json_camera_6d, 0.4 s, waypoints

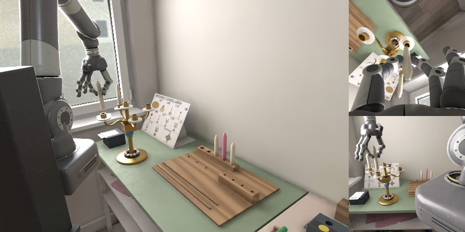R -364 -121 1145, 6 93 37, -99 0 16, 14, tips 0 -20 175, 30 95 176, 0 17 177, -30 95 176. Base. Camera 1405, -5 -94 -33
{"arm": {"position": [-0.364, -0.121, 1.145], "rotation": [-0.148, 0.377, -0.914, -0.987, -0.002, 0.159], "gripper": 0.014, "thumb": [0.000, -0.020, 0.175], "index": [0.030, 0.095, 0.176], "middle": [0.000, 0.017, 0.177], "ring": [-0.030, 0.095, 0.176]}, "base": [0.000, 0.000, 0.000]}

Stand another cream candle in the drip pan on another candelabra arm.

{"arm": {"position": [-0.365, -0.111, 1.149], "rotation": [-0.148, 0.377, -0.914, -0.988, -0.009, 0.156], "gripper": 0.000, "thumb": [0.000, 0.009, 0.161], "index": [0.030, 0.095, 0.176], "middle": [0.000, -0.027, 0.151], "ring": [-0.030, 0.095, 0.176]}, "base": [0.000, 0.000, 0.000]}
